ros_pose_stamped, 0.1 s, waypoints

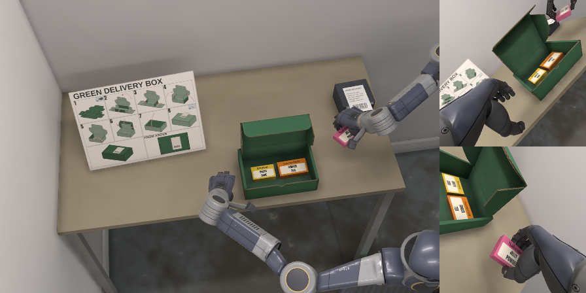R 419 -245 938, -5 -16 -99, 95 -32 1, 49, tips 15 14 124, 21 77 125, 4 78 125, -13 78 121, -27 73 109. L 664 138 938, 6 -16 -99, -34 93 -17, 60, tips 15 -9 124, 21 -84 125, 4 -84 125, -12 -85 122, -27 -87 109. Base. Camera 224 853 2539, 29 -45 -84, -88 -48 -5
right_pose: {position: {x: 0.4187, y: -0.2450, z: 0.9377}, orientation: {x: 0.811, y: 0.579, z: -0.066, w: 0.052}}
right_gripper: {position: 0.0490}
right_thumb: {thumb_x: 0.0147, thumb_y: 0.0135, thumb_z: 0.1239}
right_index: {index_x: 0.0212, index_y: 0.0775, index_z: 0.1252}
right_middle: {middle_x: 0.0037, middle_y: 0.0777, middle_z: 0.1252}
right_ring: {ring_x: -0.0127, ring_y: 0.0779, ring_z: 0.1214}
right_little: {little_x: -0.0273, little_y: 0.0734, little_z: 0.1090}
left_pose: {position: {x: 0.6644, y: 0.1385, z: 0.9378}, orientation: {x: -0.173, y: 0.981, z: -0.084, w: 0.016}}
left_gripper: {position: 0.0600}
left_thumb: {thumb_x: 0.0153, thumb_y: -0.0090, thumb_z: 0.1244}
left_index: {index_x: 0.0214, index_y: -0.0840, index_z: 0.1253}
left_middle: {middle_x: 0.0037, middle_y: -0.0840, middle_z: 0.1250}
left_ring: {ring_x: -0.0124, ring_y: -0.0846, ring_z: 0.1219}
left_little: {little_x: -0.0273, little_y: -0.0872, little_z: 0.1091}
base: {forward: 0.0000, left: 0.0000, turn_left: 0.000}

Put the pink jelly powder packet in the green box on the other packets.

right_pose: {position: {x: 0.4146, y: -0.1319, z: 0.9374}, orientation: {x: 0.889, y: 0.449, z: -0.079, w: 0.040}}
right_gripper: {position: 0.0343}
right_thumb: {thumb_x: 0.0145, thumb_y: 0.0258, thumb_z: 0.1222}
right_index: {index_x: 0.0210, index_y: 0.0702, index_z: 0.1243}
right_middle: {middle_x: 0.0038, middle_y: 0.0733, middle_z: 0.1243}
right_ring: {ring_x: -0.0127, ring_y: 0.0763, ring_z: 0.1208}
right_little: {little_x: -0.0273, little_y: 0.0732, little_z: 0.1090}
left_pose: {position: {x: 0.6648, y: 0.1391, z: 0.9377}, orientation: {x: -0.173, y: 0.981, z: -0.084, w: 0.016}}
left_gripper: {position: 0.0602}
left_thumb: {thumb_x: 0.0153, thumb_y: -0.0090, thumb_z: 0.1243}
left_index: {index_x: 0.0214, index_y: -0.0842, index_z: 0.1253}
left_middle: {middle_x: 0.0037, middle_y: -0.0842, middle_z: 0.1250}
left_ring: {ring_x: -0.0123, ring_y: -0.0848, ring_z: 0.1219}
base: {forward: -0.0001, left: -0.0005, turn_left: 0.001}
